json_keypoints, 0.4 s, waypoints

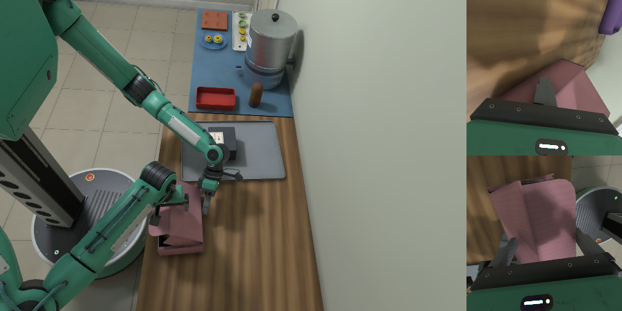R 502 -151 148, 1 1 -100, -97 -24 -1, 108. L 616 -99 52, -6 -74 -67, -5 -67 74, 0. Base. Camera 673 -495 1043, 1 55 -84, 99 12 9
{"right": {"points": [500.9, -151.8, 267.9, 564.6, -135.7, 148.7, 439.8, -166.2, 147.1]}, "left": {"points": [623.4, -10.3, 133.1, 615.5, -105.3, 59.5, 616.5, -91.8, 44.8]}, "base": [0.0, 0.0, 0.000]}

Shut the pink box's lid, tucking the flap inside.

{"right": {"points": [491.1, -155.0, 240.2, 572.2, -134.2, 136.0, 460.9, -161.5, 110.2]}, "left": {"points": [623.2, -10.3, 133.1, 615.3, -105.3, 59.5, 616.3, -91.9, 44.7]}, "base": [-0.1, 0.0, 0.000]}
